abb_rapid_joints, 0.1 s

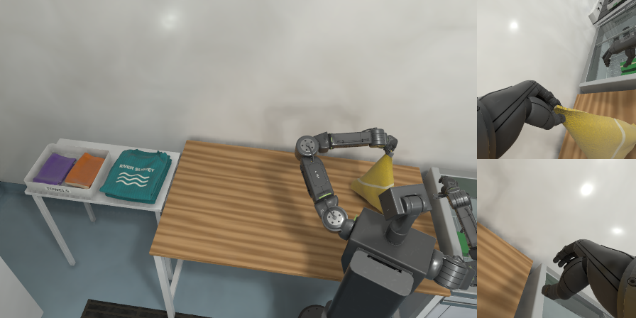R joints 47 37 -39 108 28 -64 33, 625 -140 262, 43 12 -90, 86 24 44, 44, tips 12 11 104, 17 68 106, 3 68 105, -10 68 102, -23 70 92. L joints 121 50 -101 110 79 -56 45, 557 133 410, 22 -9 -97, -90 37 -24, 1, tips 12 -32 105, 18 -48 106, 3 -43 105, -11 -40 103, -23 -42 92. Torso joints 751. Base. Camera -897 118 1651, 61 33 -72, 50 -86 3
T_ROB_R: MoveAbsJ [47.4,36.6,-39.2,108.3,28.0,-63.5,33.2], vmax, fine, tool0;
T_ROB_R: g_MoveTo 44.2;
T_ROB_R: Set_thumb [12.3,11.0,104.5];
T_ROB_R: Set_index [17.4,67.8,105.5];
T_ROB_R: Set_middle [3.1,67.9,105.2];
T_ROB_R: Set_ring [-10.5,68.0,102.4];
T_ROB_R: Set_little [-23.1,69.5,91.7];
T_ROB_L: MoveAbsJ [120.9,50.5,-100.8,109.7,79.2,-56.1,45.0], vmax, fine, tool0;
T_ROB_L: g_MoveTo 1.1;
T_ROB_L: Set_thumb [12.4,-32.0,104.6];
T_ROB_L: Set_index [17.8,-48.1,105.7];
T_ROB_L: Set_middle [3.3,-43.2,104.9];
T_ROB_L: Set_ring [-10.9,-39.9,102.5];
T_ROB_L: Set_little [-23.5,-41.7,91.7];
Set_torso [751.2];
Set_base [0.0,0.0,0.0];

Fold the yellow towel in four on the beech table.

T_ROB_R: MoveAbsJ [47.6,36.7,-39.1,108.4,28.2,-63.8,33.2], vmax, fine, tool0;
T_ROB_R: g_MoveTo 44.4;
T_ROB_R: Set_thumb [12.4,10.8,104.5];
T_ROB_R: Set_index [17.3,68.1,105.5];
T_ROB_R: Set_middle [3.2,68.1,105.2];
T_ROB_R: Set_ring [-10.4,68.5,102.3];
T_ROB_L: MoveAbsJ [121.1,50.4,-100.7,109.6,79.5,-56.3,44.9], vmax, fine, tool0;
T_ROB_L: g_MoveTo 0.3;
T_ROB_L: Set_thumb [12.6,-33.3,104.2];
T_ROB_L: Set_index [17.4,-46.2,104.6];
T_ROB_L: Set_middle [3.3,-43.4,104.9];
T_ROB_L: Set_little [-23.4,-41.7,91.7];
Set_torso [775.4];
Set_base [0.1,0.0,0.0];
